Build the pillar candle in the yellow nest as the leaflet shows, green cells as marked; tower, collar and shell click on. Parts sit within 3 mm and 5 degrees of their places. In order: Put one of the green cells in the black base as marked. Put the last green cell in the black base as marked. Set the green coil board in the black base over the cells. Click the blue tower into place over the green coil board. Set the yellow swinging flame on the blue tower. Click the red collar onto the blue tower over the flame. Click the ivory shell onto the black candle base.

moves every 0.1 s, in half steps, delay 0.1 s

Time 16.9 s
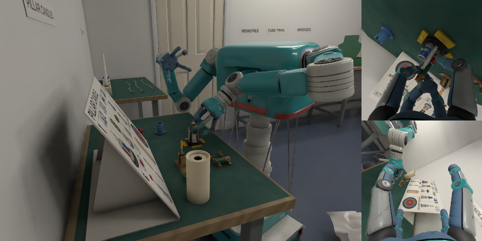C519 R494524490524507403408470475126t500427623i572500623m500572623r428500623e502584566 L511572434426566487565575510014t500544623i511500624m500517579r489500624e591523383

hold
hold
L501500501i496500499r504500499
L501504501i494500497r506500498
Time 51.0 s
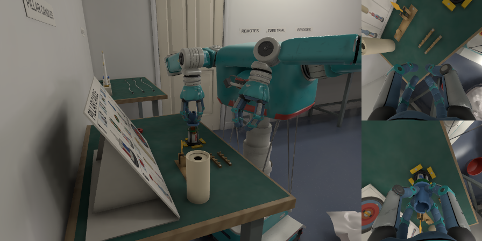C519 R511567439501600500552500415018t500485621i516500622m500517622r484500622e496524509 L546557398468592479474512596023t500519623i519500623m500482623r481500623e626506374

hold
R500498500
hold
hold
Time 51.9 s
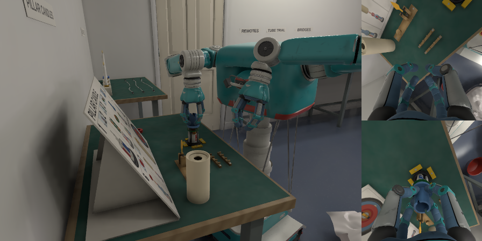C519 R511568438501600500552500415018t500485621i516500622m500517622r484500622e496525509 L546558398468592479474512596023t500519623i519500623m500482623r481500623e625506374

R503506500i455501447m500454444r545501447
R503506500i455501447r545501447
R501504501i455501447r545501447
Ri455501447r545501447
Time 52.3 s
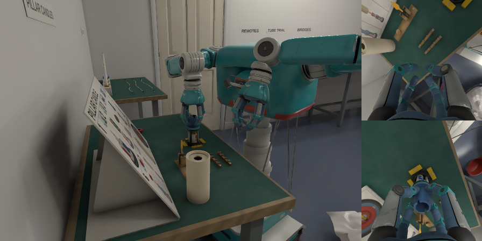C519 R511570438501600500552500415018t500485621i516500622m500517622r484500622e496526509 L546558398468592479474512596023t500519623i519500623m500482623r481500623e625506374

Ri455501448r545501448
Ri455501448r545501448
Ri455501448r545501448
R501498501i455501448r545501448
R501502501i455502448r545501448
R501506501i455502448r545502448
R501512501i455502448r545502448
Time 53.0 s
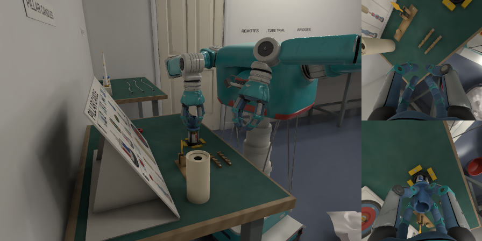C519 R511571438501600500552500415018t500485621i516500622m500517622r484500622e496526509 L546558398468592479474512596023t500519623i519500623m500482623r481500623e625506374

R501520501i455502448r545502448
R501524501i455502448r545502448
R501528501i455500447m500454447r545500447
hold
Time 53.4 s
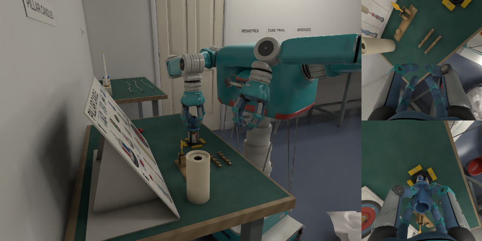C519 R511571438501600499552499415018t500485621i516500622m500517622r484500622e496527509 L546557398468592479474512596023t500519623i519500623m500482623r481500623e626506374

R501526501
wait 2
R501522501
R501518501
R501508501
R501500501
R501496501
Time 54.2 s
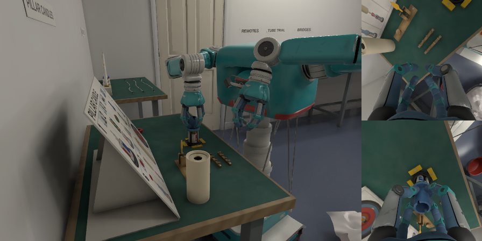C519 R511571438501600500552499415018t500485621i516500622m500517622r484500622e496527509 L546558398468592479474512596023t500519623i519500623m500482623r481500623e625507374

R501492501
hold
hold
hold
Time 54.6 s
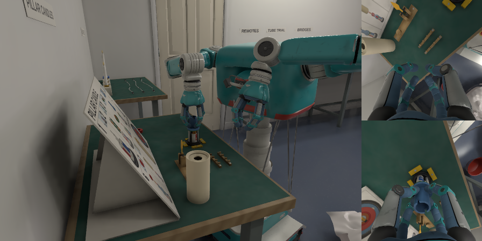C519 R511571438501600500552500415018t500485621i516500622m500517622r484500622e496526509 L546557398468592479474512596023t500519623i519500623m500482623r481500623e625506374

R501496501499496501500
R501498501499492501500
R501502501
R501504501
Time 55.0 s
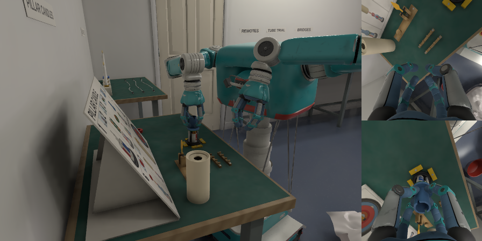C519 R511571438501600500555499416018t500485621i516500622m500517622r484500622e496526509 L546557398468592479474512596023t500519623i519500623m500482623r481500623e626506374

hold
hold
R503498500t500522486i469500478m500469478r531500478 L501498501t500509500i509500500m500491500r491500500
Rt500499500i499500500m500499500r501500500
Rt500498500i501500500m500501500r499500500
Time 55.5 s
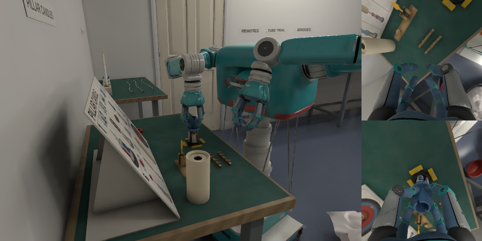C519 R511571438501600500555499416019t500485621i516500622m500517622r484500622e496527509 L546557398468592479474512596030t500522623i522500623m500479623r479500623e626506374

R501498501t500498500i502500500m500502500r498500500
Rt500498500i503500500m500503500r498500500
R501496501t500493500i508500500m500507500r492500500 L499498501
R501488501t500490500i510500500m500508500r490500500 L487498501499500496500
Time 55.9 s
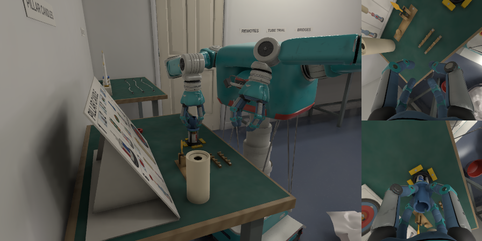C519 R511571438501600500555499416026t500481622i519500622m500520622r481500622e496526509 L546558398468592479474512596041t500527623i527500623m500473623r473500623e625506374

R501478501t500493501r490500500 L470498500496498493500e455498504
R499462501i504500500r495500500 L446500501493494487500e420498511
R497450503t500499501i501500501m500502501r499500501 L428502501491492481500
R481450512497506503500 L414504504488492475500
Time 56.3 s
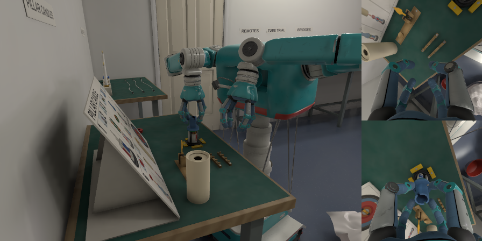C519 R511565438501600500555499416041t500473623i528500622m500527622r471500623e496524509 L537558398476594475472518594041t500527623i528500623m500473623r473500623e615506375

R464458523494510505500 L406504505487492474500
R442474537491516508500 L402504506488490475500
R425490548488520511500 L404504502488490475500
R416504550485522511500 L411506501490492477500
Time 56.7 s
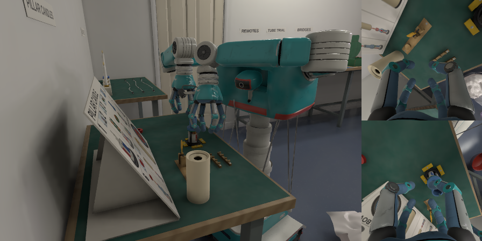C519 R500558444495600495547497412042t500473623i528500623m500528623r472500623e490520515 L516560398497594466471531590041t500527623i528500623m500473623r473500623e587507386

R416510550485522511500e453512573 L421504503491492481500
R416516550485524511500e459514576 L442502502492494486500
R414520552484524509500e463516581 L460500501495496491500
R414524552484522509500e468522584 L480500499496498496500
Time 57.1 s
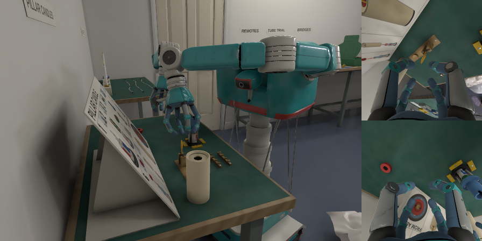C519 R481562455485598485531490405042t500473623i528500623m500528623r472500623e480523531 L501561398512591461471541587041t500527623i528500623m500473623r473500623e567509405

R413524550484522509500
R416524548483522508500
R425524545483520508500
R443518536487514507500
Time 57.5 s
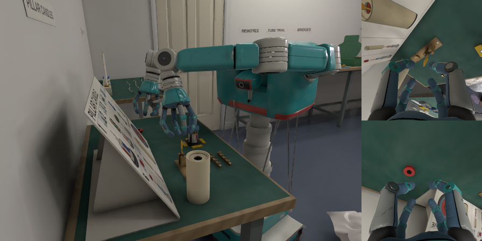C519 R462568466476594476516479403042t500473623i528500623m500528623r472500623e474528549 L499561398514590460471543586041t500527623i528500623m500473623r473500623e563510410

R464512523493508504500
R483504511496504501500
R496500504
hold
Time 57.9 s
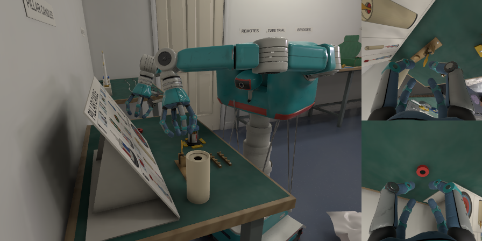C519 R454570470472592472511474404042t500473623i528500623m500528623r472500623e473531557 L499561398513591460471543586041t500527623i528500623m500473623r473500623e564510409

hold
L500504497
L502514496500502500500
L503524494
L503528494500502500500
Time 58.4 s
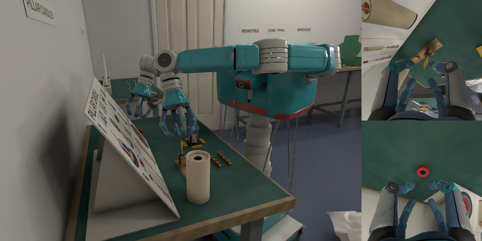C519 R454570470472592472511474404042t500473623i528500623m500528623r472500623e473531557 L499563397513591460472542586041t500527623i528500623m500473623r473500623e564511409

L501530499
R501496501 L501528501
L501520501
L501510501
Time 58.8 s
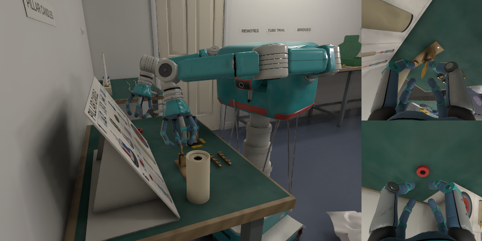C519 R454570470472592472511474404042t500473623i528500623m500528623r472500623e473531557 L499570396513590459473543586041t500527623i528500623m500473623r473500623e564515409

L501504501
hold
hold
hold
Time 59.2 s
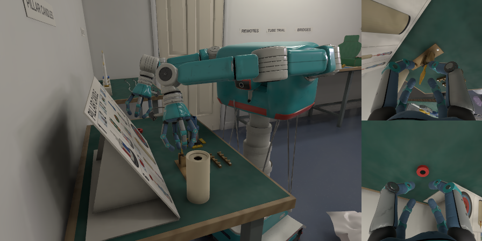C519 R454570470472592472511474404042t500473623i528500623m500528623r472500623e473531557 L499572396513591459473543586041t500527623i528500623m500473623r473500623e563516409

Lt500512500i489500502r511500502
Li488500501r512500501
Li487500500r513500500
Li483500496r517500496
Li484500495r516500495
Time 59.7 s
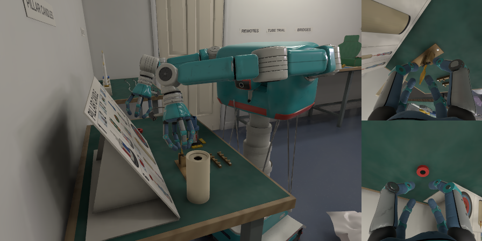C519 R454570470472592472511474404042t500473623i528500623m500528623r472500623e473531557 L499572396513591460473543586052t500539623i517500624m500473623r484500624e564516409

hold
hold
Li492500497r508500497
Li488500495r511500495
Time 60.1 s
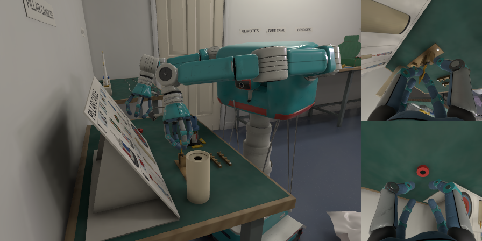C519 R454570470472592472511474404042t500473623i528500623m500528623r472500623e473531557 L499572396513591459473543586053t500539623i507500622m500473623r493500622e564516409

Li485500492r515500492
Li482500489r518500489
Li480500486r520500486
Li479500484r522500484
hold
L501492501
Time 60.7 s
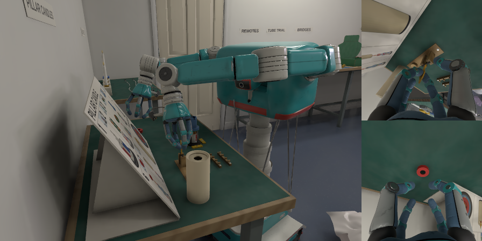C519 R454570470472592472511474404042t500473623i528500623m500528623r472500623e473531557 L499572396513591459473543586053t500539623i505500622m500473623r494500622e564516409

L501482501
L503466500
L503454500
L500452500
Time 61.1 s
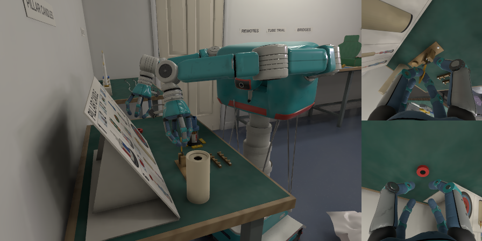C519 R454570470472592472511474404042t500473623i528500623m500528623r472500623e473531557 L499568396513590459473543586053t500539623i505500622m500473623r494500622e564514408

L500462500
L501476501
hold
hold
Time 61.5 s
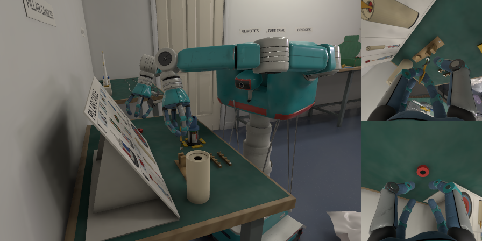C519 R454570470472592472511474404042t500473623i528500623m500528623r472500623e473531557 L499561396513591460473542586053t500539623i505500622m500473623r494500622e564510409

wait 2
L505490512
L507482526
L514470544
L519460562e506466503
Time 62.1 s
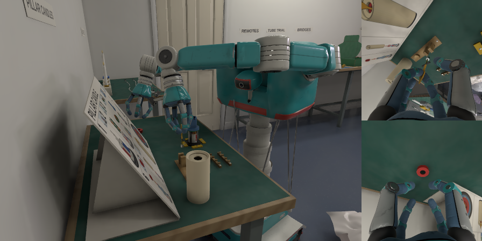C519 R454570470472592472511474404042t500473623i528500623m500528623r472500623e473531557 L500559399513591460473542586053t500539623i505500622m500473623r494500622e564509409

L521456570501498499500e502450514
L522454577e502436526
L524460582e503442527
L524464582e500450530
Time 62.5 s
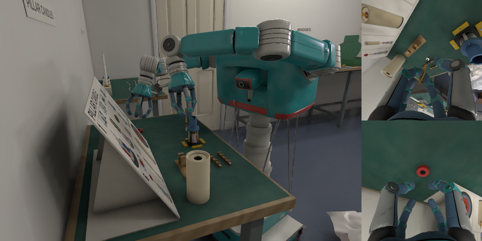C519 R454571470472592472511474404042t500473623i528500623m500528623r472500623e473531557 L504551414513591460472542586053t500539623i505500622m500473623r494500622e565498412

L524474576e499458531
L521486570500498500500
L516506553
L510520534
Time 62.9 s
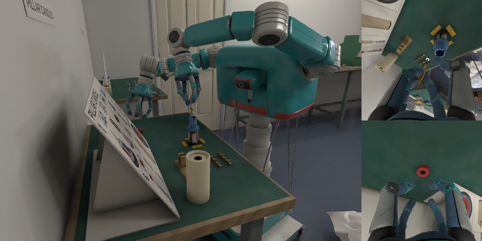C519 R454570471472592472511474404042t500473623i528500623m500528623r472500623e473531557 L509545431513591461471542586053t500539623i505500622m500473623r494500622e564489418

L505530517
L503532506
L503526503
L501516501
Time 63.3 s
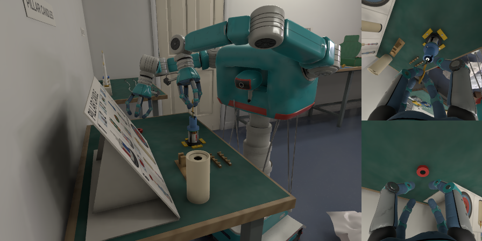C519 R454570470472592472511474404042t500473623i528500623m500528623r472500623e473531557 L510552436514591461471541586053t500539623i505500622m500473623r494500622e563492419

hold
hold
L503498500
hold
hold
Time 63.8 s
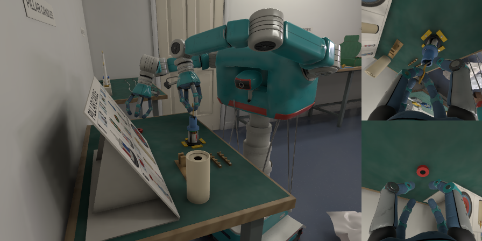C519 R454570470472592472511474404042t500473623i528500623m500528623r472500623e473531557 L510554436513591461471541586053t500539623i505500622m500473623r494500622e562493419

L501498501500500503500
hold
L501500501
L501504501499500501500
L501506501
